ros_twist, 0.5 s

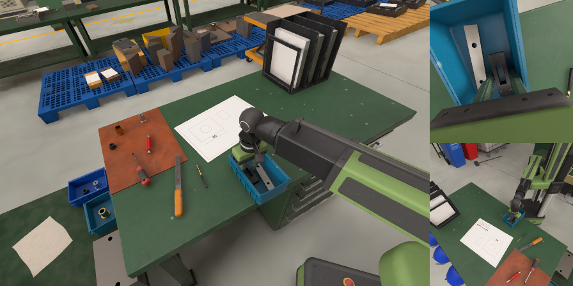R 338 572 23, 1 1 -100, -69 72 0, 36. Camera -117 510 678, 63 26 -73, 29 -95 -8

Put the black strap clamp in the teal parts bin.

twist: {linear: {x: 0.001, y: 0.000, z: 0.029}, angular: {x: -0.02, y: 0.02, z: 0.00}}
gripper: {position: 0.036}
